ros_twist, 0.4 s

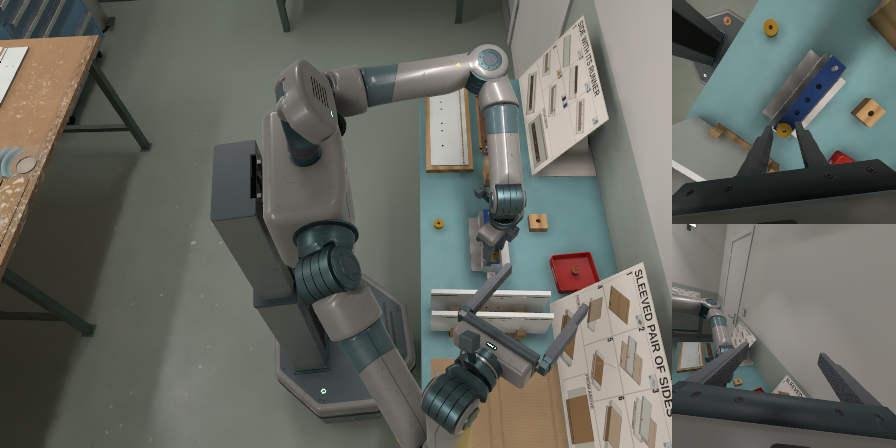R 446 -366 1416, 73 67 -12, 68 -71 17, 128. L 497 -44 943, 0 0 -100, 78 62 0, 41. Base. Camera 172 -716 2300, -6 52 -85, 99 -8 -12

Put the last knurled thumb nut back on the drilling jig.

right_twist: {linear: {x: 0.000, y: 0.001, z: 0.000}, angular: {x: 0.00, y: 0.00, z: 0.00}}
right_gripper: {position: 0.128}
left_twist: {linear: {x: -0.137, y: 0.178, z: 0.012}, angular: {x: 0.00, y: 0.01, z: 1.45}}
left_gripper: {position: 0.045}
cmd_vel: {linear: {x: 0.000, y: 0.000}, angular: {z: 0.000}}
